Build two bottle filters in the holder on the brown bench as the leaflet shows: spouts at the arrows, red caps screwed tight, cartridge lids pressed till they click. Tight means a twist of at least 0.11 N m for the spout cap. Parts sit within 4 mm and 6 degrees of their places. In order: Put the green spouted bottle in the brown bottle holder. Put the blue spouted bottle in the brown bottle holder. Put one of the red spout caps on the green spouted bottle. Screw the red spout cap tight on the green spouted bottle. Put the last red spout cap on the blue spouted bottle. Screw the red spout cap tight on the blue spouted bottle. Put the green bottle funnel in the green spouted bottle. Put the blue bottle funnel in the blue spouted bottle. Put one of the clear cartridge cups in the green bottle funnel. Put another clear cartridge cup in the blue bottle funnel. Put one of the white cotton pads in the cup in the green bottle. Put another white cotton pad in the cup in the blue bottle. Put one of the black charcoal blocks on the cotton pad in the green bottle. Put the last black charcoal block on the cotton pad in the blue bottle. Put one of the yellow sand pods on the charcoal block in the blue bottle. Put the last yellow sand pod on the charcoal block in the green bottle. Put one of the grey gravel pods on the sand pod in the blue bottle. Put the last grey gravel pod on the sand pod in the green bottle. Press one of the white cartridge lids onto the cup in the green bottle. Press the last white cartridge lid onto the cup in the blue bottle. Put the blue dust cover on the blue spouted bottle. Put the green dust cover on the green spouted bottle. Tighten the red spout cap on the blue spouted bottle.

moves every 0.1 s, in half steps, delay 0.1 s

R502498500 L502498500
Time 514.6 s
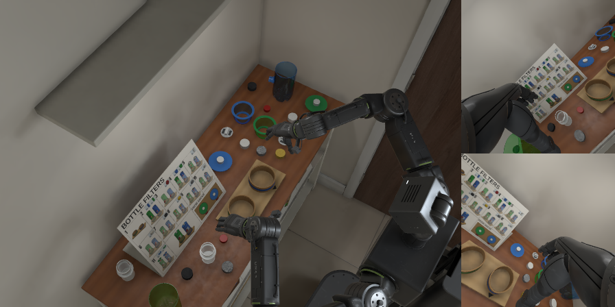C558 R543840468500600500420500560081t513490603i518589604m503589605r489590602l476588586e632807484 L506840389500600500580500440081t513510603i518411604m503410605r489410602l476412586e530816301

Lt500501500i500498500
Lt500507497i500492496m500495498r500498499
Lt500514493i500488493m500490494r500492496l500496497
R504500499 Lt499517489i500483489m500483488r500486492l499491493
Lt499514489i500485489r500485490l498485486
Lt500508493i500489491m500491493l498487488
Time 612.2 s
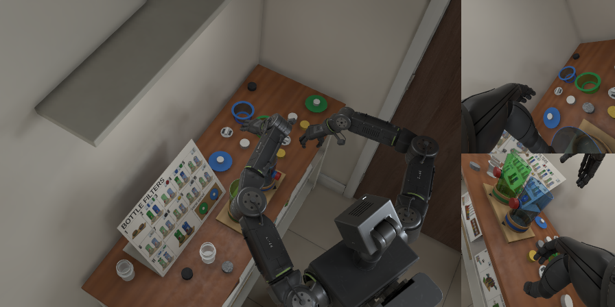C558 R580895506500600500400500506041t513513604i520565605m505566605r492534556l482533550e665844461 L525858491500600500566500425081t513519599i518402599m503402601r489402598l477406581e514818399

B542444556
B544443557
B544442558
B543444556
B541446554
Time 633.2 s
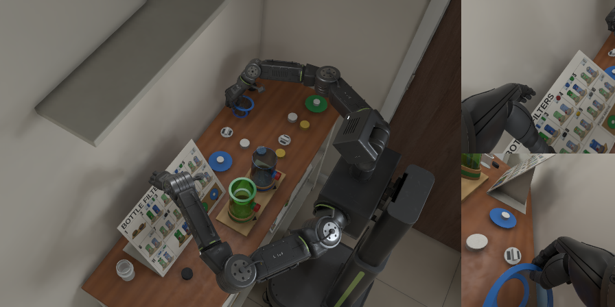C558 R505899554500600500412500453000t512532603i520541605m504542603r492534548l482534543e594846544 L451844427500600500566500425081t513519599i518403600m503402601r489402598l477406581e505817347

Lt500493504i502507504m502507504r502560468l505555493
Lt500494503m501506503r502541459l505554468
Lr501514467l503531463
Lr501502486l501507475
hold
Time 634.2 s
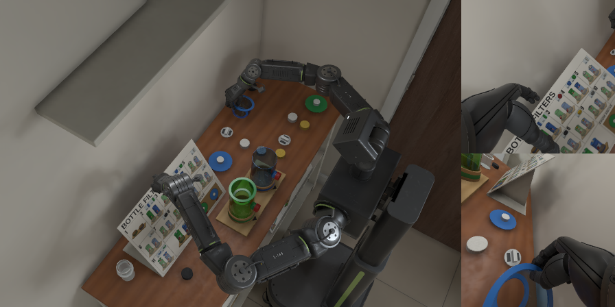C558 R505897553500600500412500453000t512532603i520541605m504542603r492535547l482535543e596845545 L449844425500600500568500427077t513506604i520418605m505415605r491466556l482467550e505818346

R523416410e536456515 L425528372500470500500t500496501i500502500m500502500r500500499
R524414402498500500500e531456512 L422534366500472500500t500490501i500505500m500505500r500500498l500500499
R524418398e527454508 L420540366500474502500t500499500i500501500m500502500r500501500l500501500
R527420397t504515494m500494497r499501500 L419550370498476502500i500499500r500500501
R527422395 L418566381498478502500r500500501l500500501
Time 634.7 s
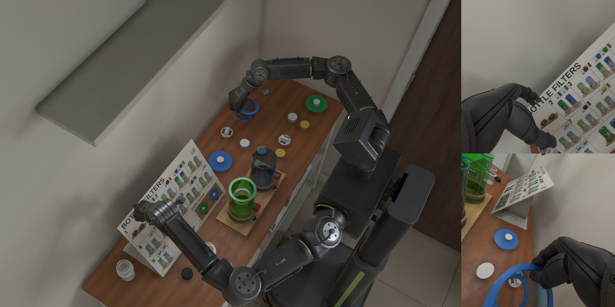C558 R509882536500600501411500454000t512532603i520541605m504542603r492535547l482535543e603836548 L435850402501600501581500441063t513497605i520423605m505421605r492466555l482467549e509822340

R529422393 L415584397498480502500
R529422393 L416604422498482502500
R529422395 L419622444500484502500
R529422395 L426632469498486502500e460528557
R531422397 L431636488500488502500
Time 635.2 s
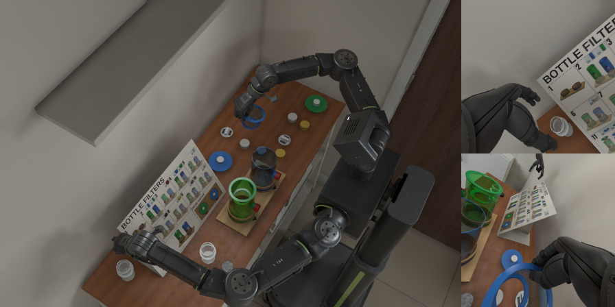C558 R514869518500600501411500454000t512532604i520541605m504542603r491536547l482535543e606828548 L420864384501600500587499451068t513501605i520421605m505421605r492466556l482467550e507828342

R533424396 L443624502498490502500
R533428394 L456602508499492504500
R534440390 L475568509
R536456386e474456482 L489536507
R536480388e470464482
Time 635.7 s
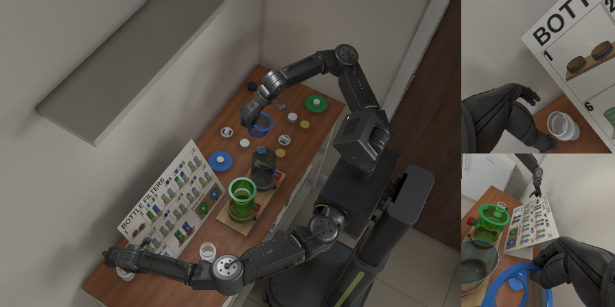C558 R520854496500600500411500454000t513532604i520541605m504542603r491536547l482535543e603819546 L408888382501600500591499457068t513501604i520421605m505421605r492466556l482467550e500835353

R535504394e468472481
R531524409498498500500e468488485
R526536429e471496488
R519530454
hold
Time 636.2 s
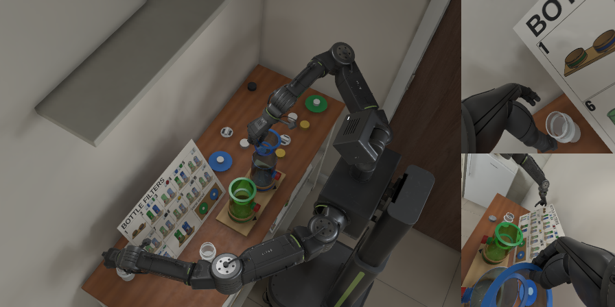C558 R525854477500600500411500454000t513531604i520541605m504542603r491536547l482535543e598814543 L407890382500600500591500458068t513501604i520421605m505421605r492466556l482467550e499836354

hold
hold
hold
hold
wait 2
R504500503
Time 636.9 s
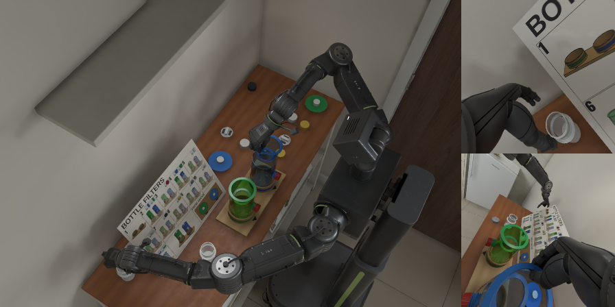C558 R527856474500600500412500453000t513531604i520541605m504542603r491536547l482535543e596814542 L407890382500600500591500458068t513501604i520421605m505421605r492466556l482467550e499836354

hold
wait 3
R499500496504500499500t503514495m500496498 L504508501
R493500491507500495500t503513495 L504522501t500497500i500503500m500503500
R488502486509500491500t503512496i498494498 L504538501t500496500i500502500m500502500
R486504484512500488500t503511496m500497499 L504550501t500491501i500504501m500505500r500500498l500500498
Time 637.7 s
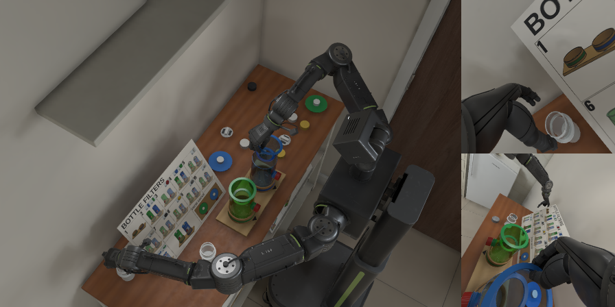C558 R526856473501600501412501453000t513531604i520541605m505542603r491536547l482535543e595814541 L407891382500600500591500458067t513500605i520421605m505421605r492466556l482467550e499836354

R486512486512500488500 L504554501t500499500i500501500m500501500r500500499l500500499
R489522488512502489500 L504552501i500501500r500500501l501500500
R495538493509500493500t503511496 L504542501r500500501l500500501
R500550498i498495498 L506530501
R504558503502500498500m500498499 L504516501
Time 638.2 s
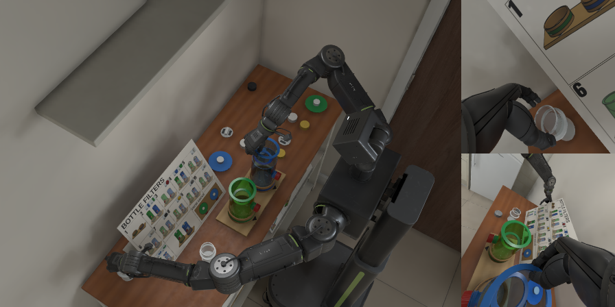C558 R523859471508599508412511454000t513530604i520540605m505541604r491536547l482535543e588812537 L407902382500600500591500458061t513497605i520424606m505424605r492466556l482467550e499841356

R506562503i498496498
R506558503
R506552503
R506540503e496516501
R504530503
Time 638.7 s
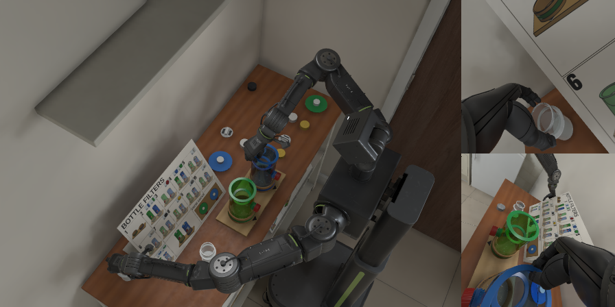C558 R524871471509599509412513454000t512530604i519540605m505541604r491536547l482535543e586817538 L407904382500600500591500458061t513497605i520424606m505424605r492466556l482467550e498842357

hold
R504508501
hold
Rt502509497i500498499m500499499 Lt500497500i500502500m500503500
Rt501503499i500499500 Lt500495500i500504500m500505500
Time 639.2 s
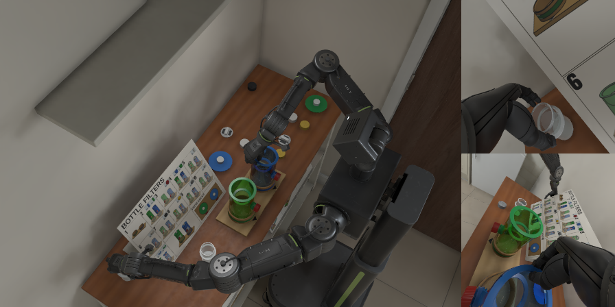C558 R524875472509599510412513454000t512530604i519540605m505541604r491536547l482535543e586818538 L407904382500600500591500458061t513497605i520424606m505424605r492466556l482467550e498842357

Rt500499500i500501500m500501500 Li500504500m500505500
R502498500t500499500i500502501 Lt500495500i500504500m500505500
Rt500499500i500503501m500503501 Lt500496500i500504500m500505500
Rt501498500i500504501 Lt500496500i500504500m500505500
Rt501495500i500508501m500508501r500499501l500500501 Lt500496500i500505500m500505500
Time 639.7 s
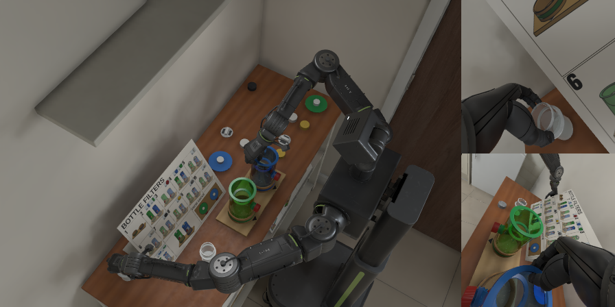C558 R524875472509599509412513454002t512527604i519541605m505542604r491536547l482535543e586818538 L407904382500600500591500458049t513491605i520430606m505431605r492466556l482467550e498842357

Rt501490500i500516500m500513501r500500503l500500502 Lt500501500i500505500m501500500
Rt500490500i500518501m500515501r500499505l501498504 Li500502500
Rt500494500i501513499r500499503l500499503 Lt500495500m500502500
Rt500499500i501507499r501498503l501498503 Lt501488499i500502499m500505499r500500498l501500498
Rr500499503l501499502 Lt501485499i499504500m500506499
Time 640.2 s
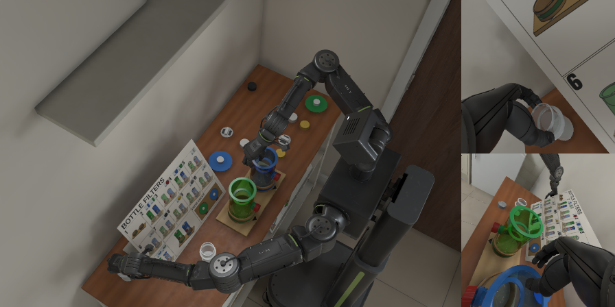C558 R524875472509599509412513454029t512517604i519558606m505559605r491535552l482534547e586818538 L407904382500600500591500458047t513492605i520433606m506432605r492466556l482467550e498842357

Rl501499502 Lt501487499i499505500r500500497
Rr500500502 Li499507499m500508498l501500498
R504498501l500500501 L504494501r500500498
R504486501r500500501 L504480501r500500498l500500498
R504472501 L504460501
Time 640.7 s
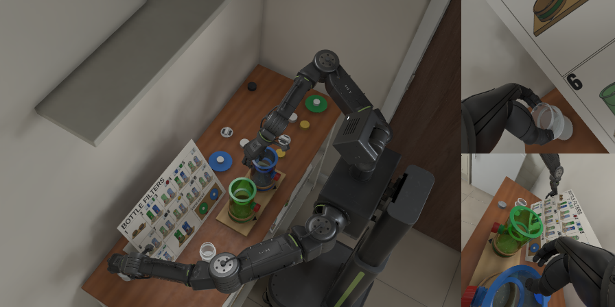C558 R524875472509599509412513454030t513518604i520561605m505560605r492534555l482532549e586818538 L407904382500600500591500458044t513490605i520433605m506433605r492467552l483467547e498842357

R504456501 L504440501t500487498m500507499r500500498l500500498
R504450501 L506428501
R504452501 L504432503r500500498l500499498e499468496
R502462500 L504444501
R502476500 L504464501
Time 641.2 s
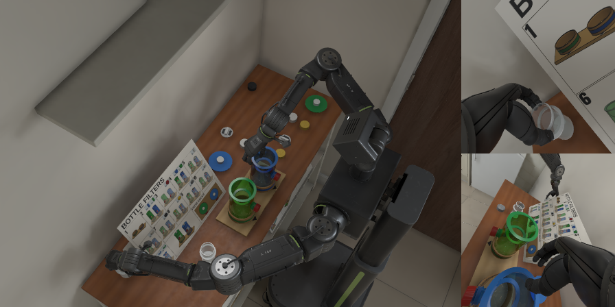C558 R524868472509599509412513454030t513518604i520561605m505560605r492534555l482532550e587815538 L407894382500600500591500458044t513490604i520434605m506433605r492467550l482467545e499838354

Lr500499499l500499499
hold
hold
R504498501
Lr499499499
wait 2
R510498528498502502500 L519482495498506500500
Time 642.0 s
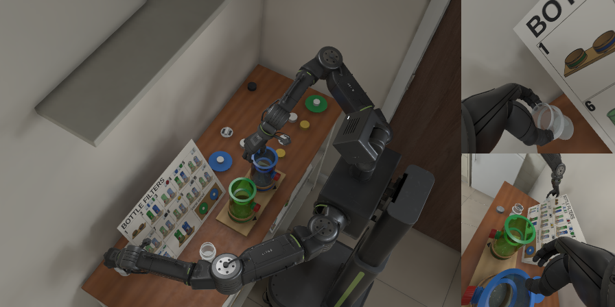C558 R524865471509599509412513454030t513518604i520561605m505560605r492534555l482532550e587814537 L407890382500600500591500458044t513490604i520434605m506433605r491465548l482465543e499835354

R518496557497504504500 L536464489498514500500
R531494597495508505500 L557440482500524500500
R541492625493510507500e618528555 L574424478500532500500
R547494642493512509500 L586416480500538500500
R548496648493512509500 L591414482500540498500
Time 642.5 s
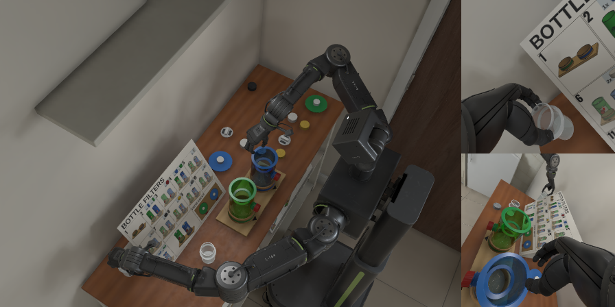C558 R527864483507599507410510457030t513518604i520561605m505560605r492534555l482532550e598817544 L413884380500600500586500449044t513490604i520434605m506433605r491465547l482465543e504833345

R550498650493514509500 L594416491500540498500
R548500648493514507500 L595418497500540498500
R542502631495512507500 L598422508500540498500
R536502606495510505500 L600424518500538498500
R525500570 L601428530500538498500
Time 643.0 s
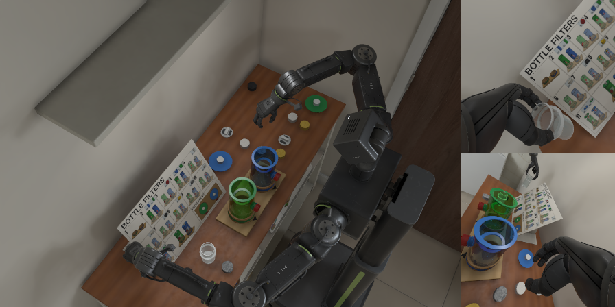C558 R535864511502600501407502464030t513518604i520561605m505560605r492534555l482532550e624825550 L430868378499600499570500429044t513490604i520434605m506434605r491465547l482465543e514831332

L602434538500536498500
L600438548500534498500
L597442554500532498500
L596446562500530498500
L596450568500528498500
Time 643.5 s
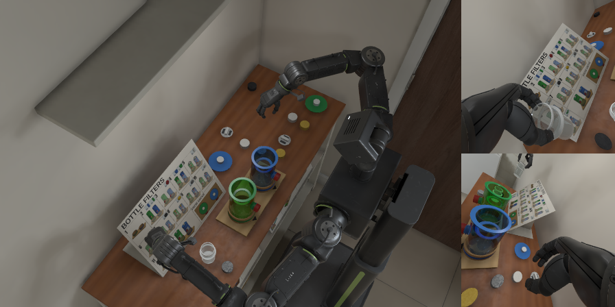C558 R538864519500600499406500466030t513518604i520561605m505560605r492534555l482532550e630827551 L449856386499600499552500415044t513490604i520434605m506433605r491465547l482465543e520832327

L593452574500526498500
L590456577500524498500
L590458581500524498500
L589462583502524498500e485478518
L589464585502524498500
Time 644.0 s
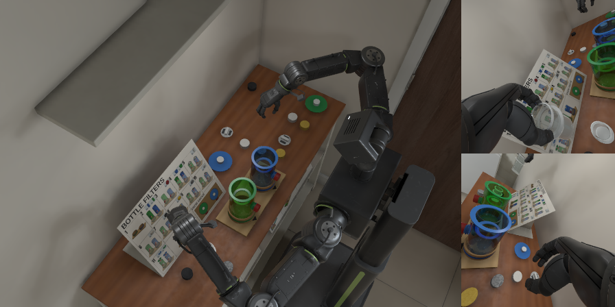C558 R538864519500600500406500466030t513518604i520561605m505560605r492534555l482532550e630827551 L466847399500600499537499407044t513490604i520434605m506433605r491465547l482465543e519831327

L587466585500524498500
L587470587500522498500
L587472589500522498500
L586478591502522498500
L586482591502524498500
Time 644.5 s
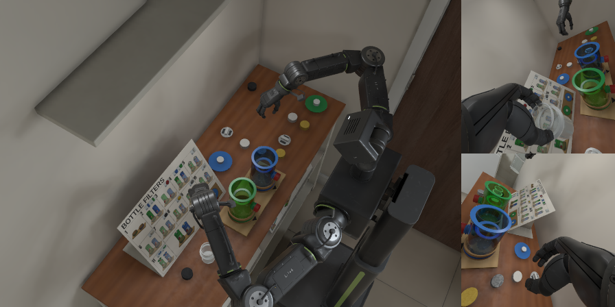C558 R538864519500600500406500466030t513518604i520561605m505560605r492534555l482532550e630827551 L482841416500600499523499403044t513490604i520434605m506433605r491465547l482465543e515826332

L586488591502526498500e469460550
L587494589500526498500e468460554
L587504587500528500500
L585514583500528500500
L579528572502530500500
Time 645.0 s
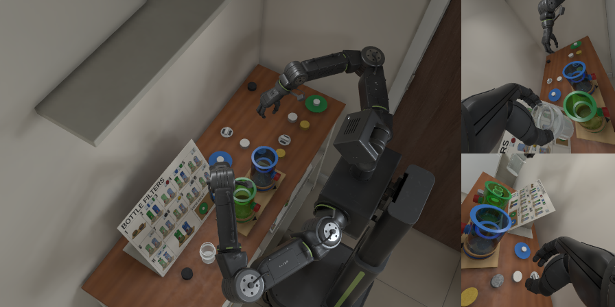C558 R538864520500600500406500466030t513518604i520561605m505560605r492534555l482532550e630827551 L498839434500600499506499400044t513490604i520434605m506433605r491465547l482465543e509819341

L569540558502530498500
L553550538502528498500
L539552522502524498500
L525540510
hold
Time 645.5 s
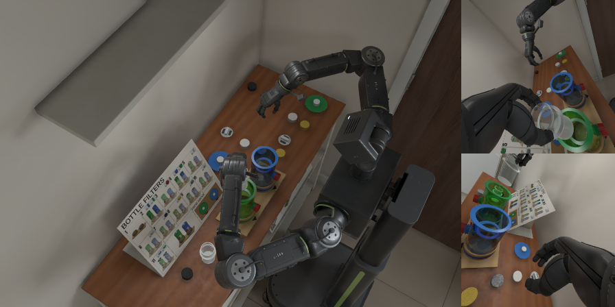C558 R538864520500600500406500466030t513518604i520561605m505560605r492534555l482532550e630827550 L510846445500600499488499401044t513490604i520434605m506433605r491465547l482465543e504818349

L506508499500504500500
L502502498500502500500
hold
hold
hold
hold
